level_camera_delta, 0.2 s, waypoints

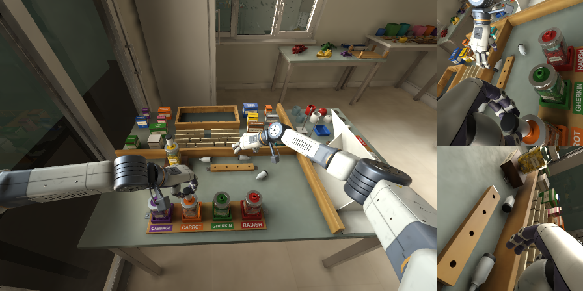R 131 627 571, 0 91 41, -100 -1 4, 74, tips 15 2 124, 24 92 125, 6 92 125, -10 40 66, -21 39 60. L -106 523 291, 3 100 0, -74 3 -67, 16, tips 14 -32 124, 24 -64 125, 6 -62 124, -10 -43 56, -22 -42 51. Base. Camera 699, 0 72 70, 100 0 0

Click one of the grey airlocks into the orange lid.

R500500500500500500501t500500500i500500500m500500500r500500500l500500500 L501511500500500500484t505463483i497521492m499517492r500500500l500500500 B500500500
